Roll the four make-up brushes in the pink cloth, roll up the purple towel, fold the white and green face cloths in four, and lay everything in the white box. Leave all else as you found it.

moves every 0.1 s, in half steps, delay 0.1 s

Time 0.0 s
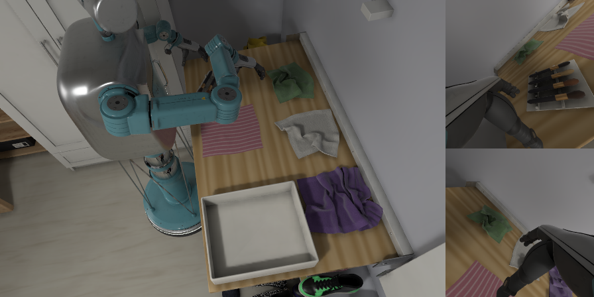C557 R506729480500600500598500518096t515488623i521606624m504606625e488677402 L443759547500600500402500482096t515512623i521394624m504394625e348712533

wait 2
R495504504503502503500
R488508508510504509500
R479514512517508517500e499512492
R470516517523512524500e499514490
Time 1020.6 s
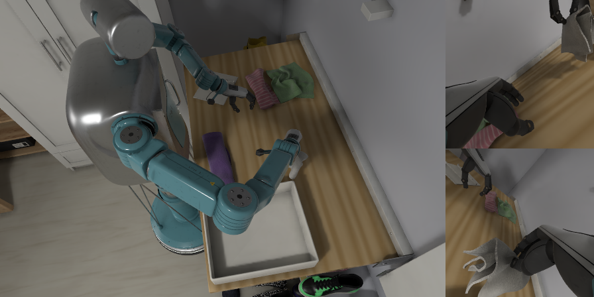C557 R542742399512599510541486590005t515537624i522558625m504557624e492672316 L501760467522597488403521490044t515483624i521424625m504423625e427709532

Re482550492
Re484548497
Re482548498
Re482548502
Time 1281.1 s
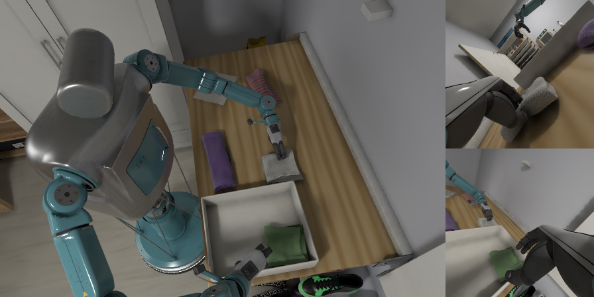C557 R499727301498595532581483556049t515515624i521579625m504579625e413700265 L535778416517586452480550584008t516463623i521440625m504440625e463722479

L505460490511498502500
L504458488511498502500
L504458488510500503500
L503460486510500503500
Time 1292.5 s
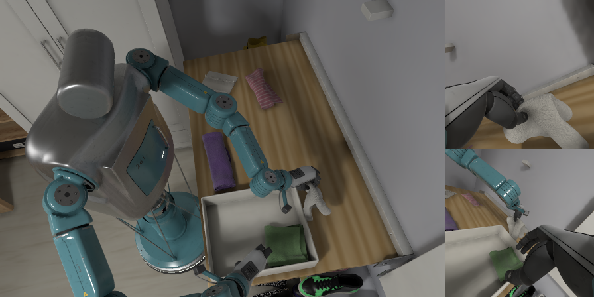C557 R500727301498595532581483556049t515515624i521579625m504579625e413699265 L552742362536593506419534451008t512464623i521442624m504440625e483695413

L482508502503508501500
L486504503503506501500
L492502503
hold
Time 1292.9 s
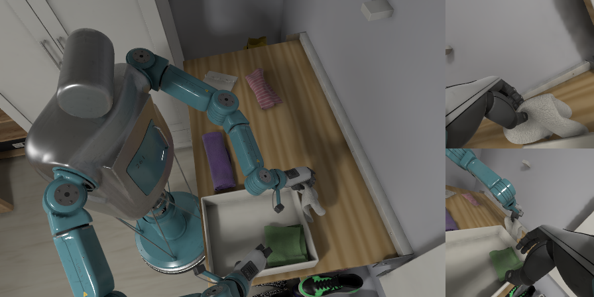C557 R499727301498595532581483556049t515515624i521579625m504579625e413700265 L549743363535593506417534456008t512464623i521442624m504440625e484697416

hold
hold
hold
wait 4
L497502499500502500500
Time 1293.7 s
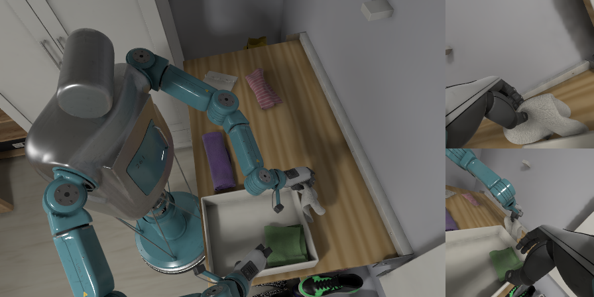C557 R499727301498595532581483556049t515515624i521579625m504579625e413700265 L549743363535593506417534456008t512464623i521442624m504440625e484697416

L493506498502504499500
L489510498502506499500
L486512497502506499500
L485514495504508499500
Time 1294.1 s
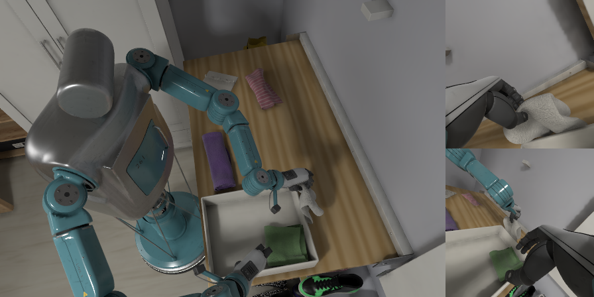C557 R499727301498595532581483556049t515515624i521579625m504579625e413700265 L547745362536593506415535460008t512464623i521442624m504440625e484698417

L485514495504508501500
L485512495504508501500
L483512495504508499500
L483514493504508499500
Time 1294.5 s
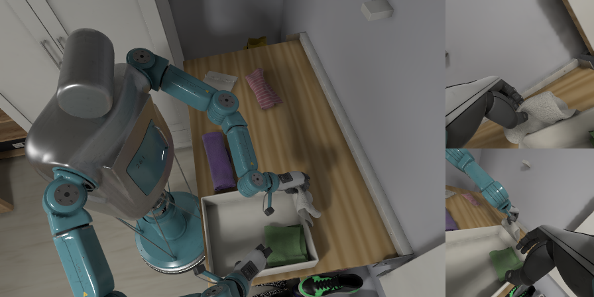C557 R499727301498595532581483556049t515515624i521579625m504579625e413700265 L544748361536593507414537466008t512464623i521442624m504440625e483700419

L483514493504508499500
L485512493504508499500
L485510495504508499500
L483510493504508501500
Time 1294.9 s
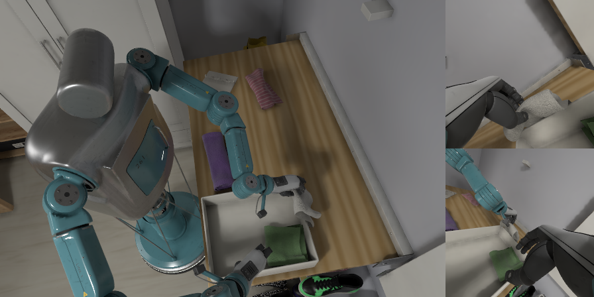C557 R499727301498595532581483556049t515515624i521579625m504579625e413700265 L541750360538592507412538472008t513464623i521442624m504440625e483702419

L483512493504508501500
L483512493504506499500
L483510493504506499500
L482510492502506499500
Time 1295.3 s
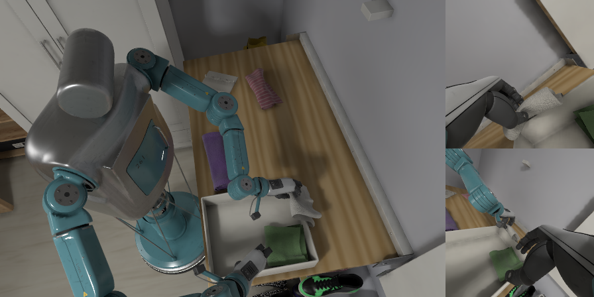C557 R499727301498595532581483556049t515515624i521579625m504579625e413700265 L537753358539592508411539477008t513464623i521442624m504440625e482703419

L483510493502506499500
L483510493502506499500
L483510495501506497500e500500500
L483512495501506497500
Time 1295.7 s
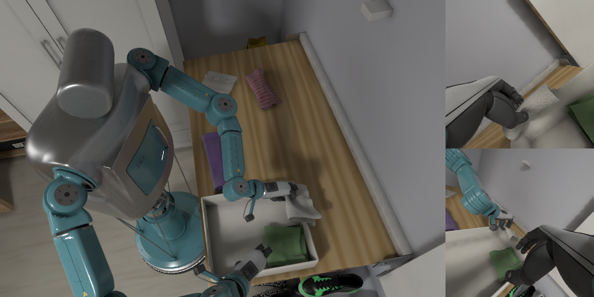C557 R499727301498595532581483556049t515515624i521579625m504579625e413699265 L533755357540591507410541482008t514464624i521442624m504440625e482704420

L483510495501506497500
L481512494
L481510494499504498500
L481510494501504497500
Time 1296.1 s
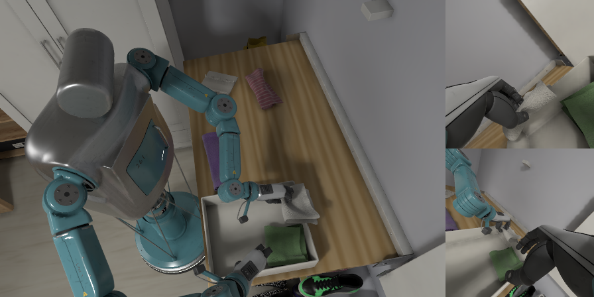C557 R499727301498595532581483556049t515515624i521579625m504579625e413699265 L530757356542591507411542485008t514464624i521442624m504440625e481706420

L483510495501504497500
L486508497499504498500
L489506498
hold
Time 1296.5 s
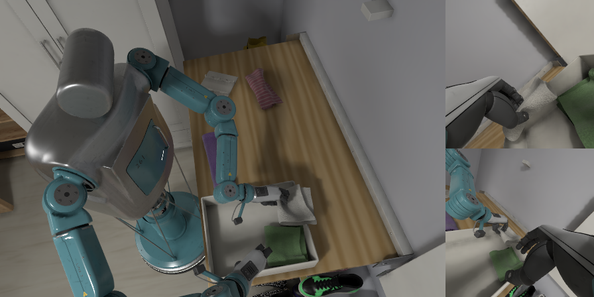C557 R499727301498595532581483556049t515515624i521579625m504579625e413699265 L527759355543590506411543487008t514464624i521442624m504440625e480707420

hold
hold
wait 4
L497502499502500499500
L493504498
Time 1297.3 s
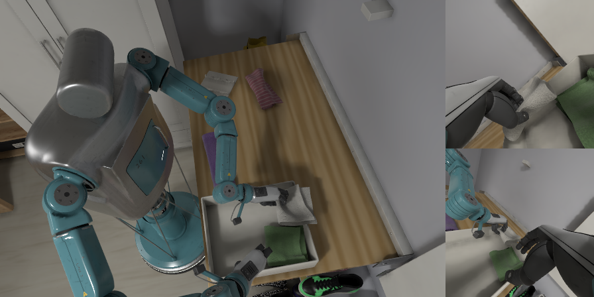C557 R499727301498595532581483556049t515515624i521579625m504579625e413699265 L527759355543590506411543487008t514464624i521442624m504440625e480707420

L487506498
L484508497
L484510497
L485510499
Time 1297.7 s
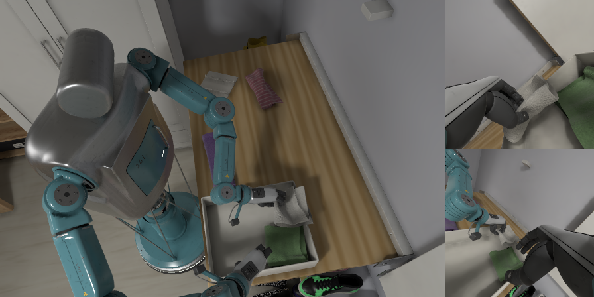C557 R499727301498595532581483556049t515515624i521579625m504579625e413699265 L524760354543590506411544488008t514464623i521442624m504440625e479708419

L485510499
L485510499
L485510499
L485510499
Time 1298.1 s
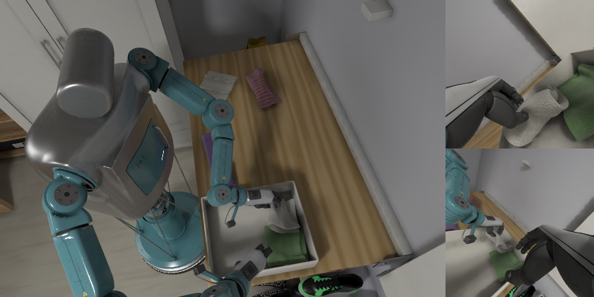C557 R499727301498595532581483556049t515515624i521579625m504579625e413699265 L521763354543590506411544488008t514464623i521442624m504440625e478710419

L486510497
L486512497
L487512498e489516500
L487512500499500498500e488520502
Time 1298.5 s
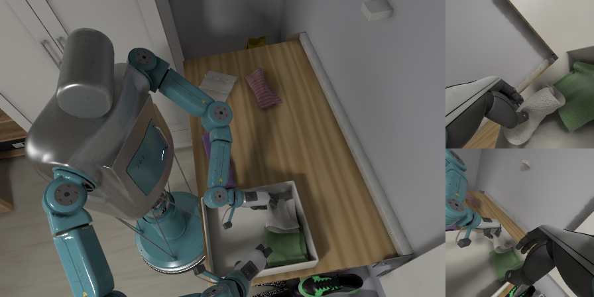C557 R499727301498595532581483556049t515515624i521579625m504579625e413699265 L518765354543590506411544488008t514464623i521442624m504440625e476712418

L487512500e486520503
L487514498e486518503
L489514498498500501500e486518503
L489514500e487518505
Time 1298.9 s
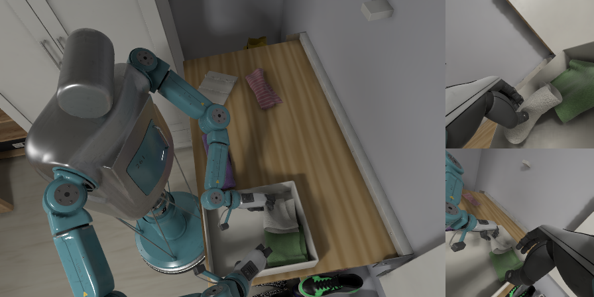C557 R499727301498595532581483556049t515515624i521579625m504579625e413700265 L515767354544590506411544487008t514464623i521442624m504440625e473716418

L490514501497500499500e485518505
L490516501e485518505
L489516500497500499500e485518505
L489516500e486516503
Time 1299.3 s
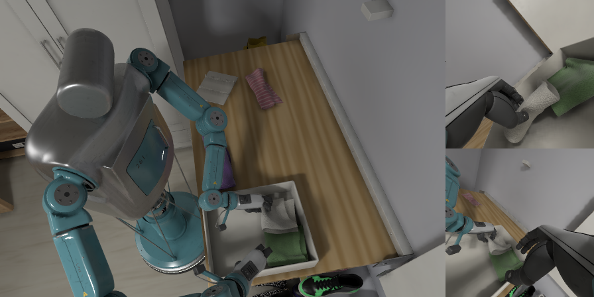C557 R499727301498595532581483556049t515515624i521579625m504579625e413700265 L513771354544590505411544487008t514464623i521442624m504440625e470720419

L492516501497500499500
L492516501
L492516501498500501500
L494516502496500501500
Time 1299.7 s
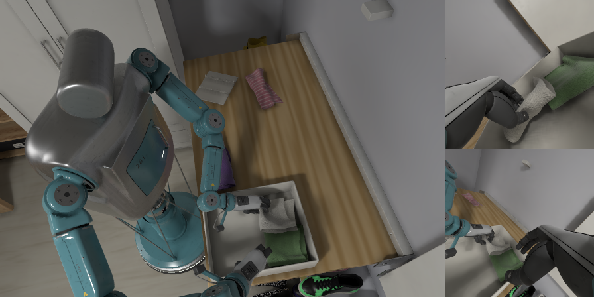C557 R499727301498595532581483556049t515515624i521579625m504579625e413700265 L511774354545589503412545486008t514464624i521442624m504440625e468722419

L496514501
L499510503
L498506501
hold
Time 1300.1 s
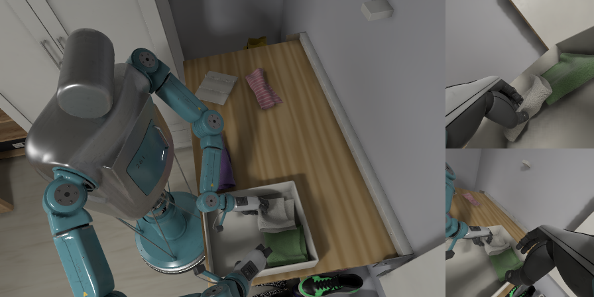C557 R499727301498595532581483556049t515515624i521579625m504579625e413700265 L511776354544590502411544486008t514464624i521442624m504440625e467723420

hold
hold
L500500500500496500500
L501500502500492500500
L499500504500486500500
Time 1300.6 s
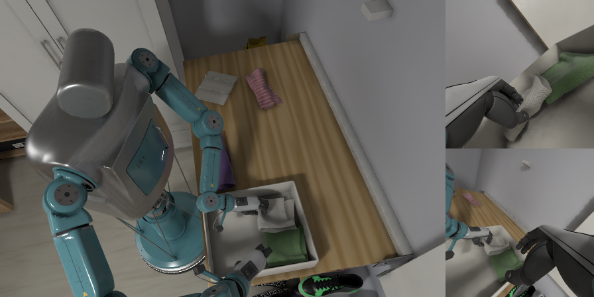C557 R499727301498595532581483556049t515515624i521579625m504579625e413700265 L511777354544590503412544484008t514464624i521442624m504440625e466723419

L498500507500482500500
L498500507499482498500
L498502507497486499500
L501502508500490500500
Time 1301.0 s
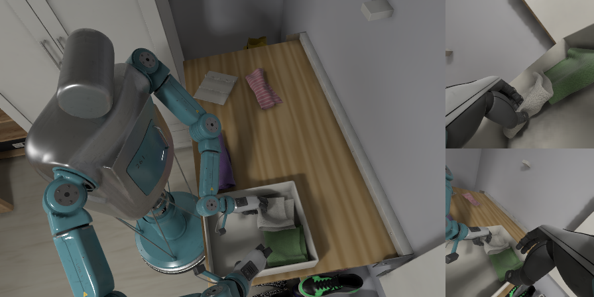C557 R499727301498595532581483556049t515515624i521579625m504579625e413700265 L510777356544590507415544473008t513464623i521442624m504440625e464724415

L501502508500494500500
L501502508500496500500
L499502509
L500504511
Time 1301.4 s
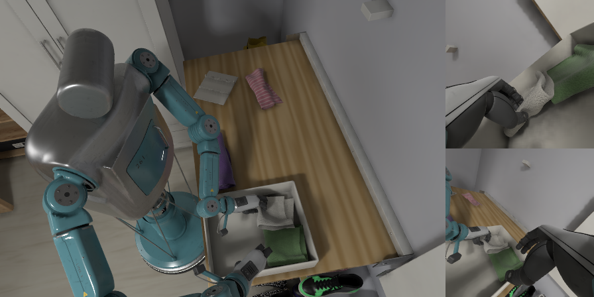C557 R499727301498595532581483556049t515515624i521579625m504579625e413700265 L510777357543590509415544470008t513464623i521442624m504440625e464724416

L500506511
L501506510
L500506506
hold
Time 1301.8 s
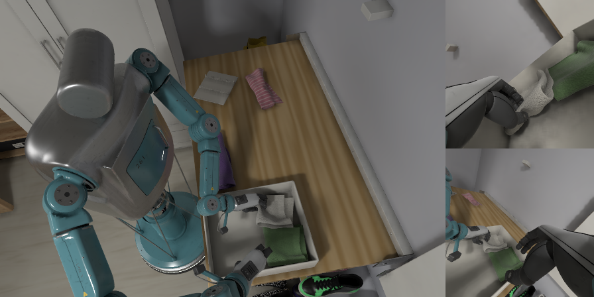C557 R499727301498595532581483556049t515515624i521579625m504579625e413700265 L510778359543590509415544470008t513464623i521442624m504440625e464725417

hold
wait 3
L501500502
hold
L499500503t503491498i500506499
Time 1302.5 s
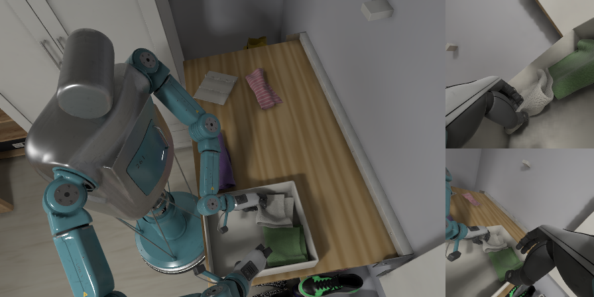C557 R499727301498595532581483556049t515515624i521579625m504579625e413700265 L510779360543590509415544470008t513464623i521442624m504440625e464725418

L499498503500502500500t503496499i500503500m500502500
Lt502503500i500497500m500498500
Lt502505500i500495500m500497500
L500500500500502500500t502507500i500493500m500495500
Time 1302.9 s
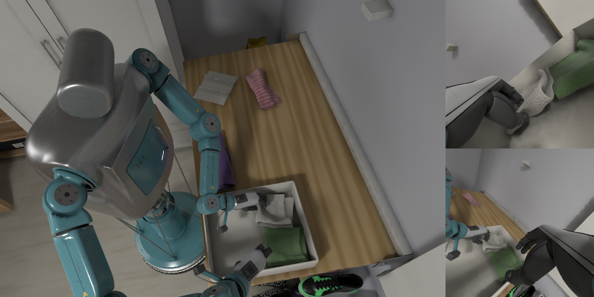C557 R499727301498595532581483556049t515515624i521579625m504579625e413700265 L510778360544590508415544471015t514468624i521438625m504438625e464725418

L498498501t502507500i500494500m500495500
L498498501500502500500t501506500i500495500m500495500
hold
L499498498501502502500t499504500i500496500m500496500
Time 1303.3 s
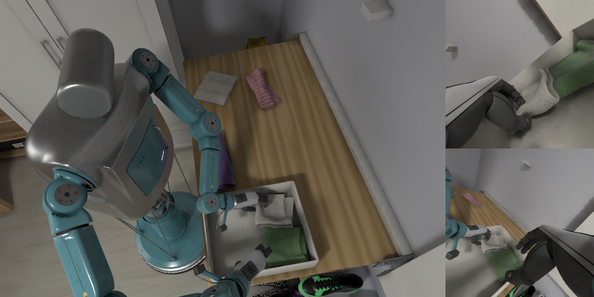C557 R499727301498595532581483556049t515515624i521579625m504579625e413700265 L510778360544590508415544472026t516474624i521433625m504433625e465725419

L497498499
L497498499500502500500t500505500i500495500m500495500
L496498499500504500500
L496496499500504500500t500505500i500495500m500494500
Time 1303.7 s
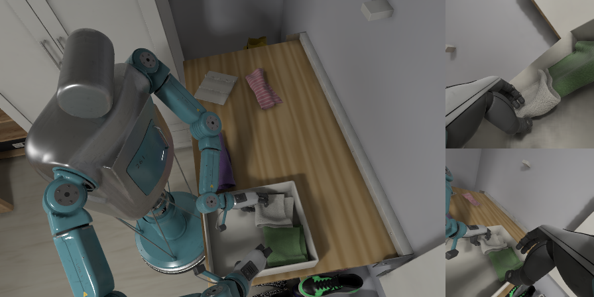C557 R499727301498595532581483556049t515515624i521579625m504579625e413700265 L509777360543590507414543474037t515479624i521427625m504427625e465725420

L494496500500504500500t500504500i500496500
L493496498t500505500i500495500m500495500
L493496498500504500500
L495494498500504500500t500503500i500497500m500497500
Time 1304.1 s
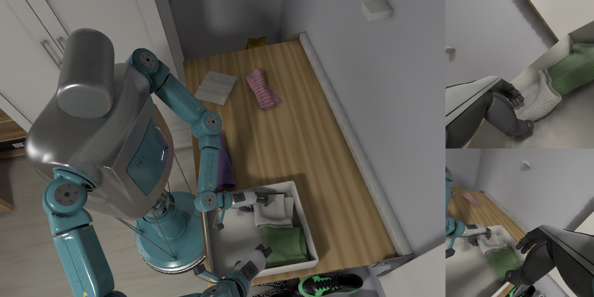C557 R499727301498595532581483556049t515515624i521579625m504579625e413700265 L508777359543590506413544476046t515484624i522423625m504422625e465725421

L497490499500504500500
L499486498499504503500
L501480497499504504500e519488510
L502472499498506507500e522484513
